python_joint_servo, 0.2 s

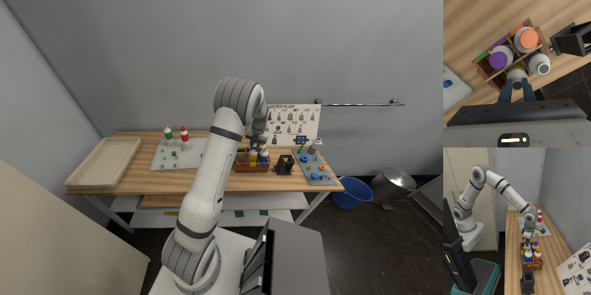R joints 100 35 93 0 53 -1, -40 -566 174, 0 1 -100, -99 16 0, 21. Torso joints 534. Base. Head -72 43. Camera -51 71 750, 22 -70 -68, -95 -31 0
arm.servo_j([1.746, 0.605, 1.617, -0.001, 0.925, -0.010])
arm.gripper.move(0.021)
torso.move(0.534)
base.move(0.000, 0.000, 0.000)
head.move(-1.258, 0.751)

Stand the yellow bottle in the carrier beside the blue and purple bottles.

arm.servo_j([1.746, 0.616, 1.624, -0.001, 0.906, -0.010])
arm.gripper.move(0.000)
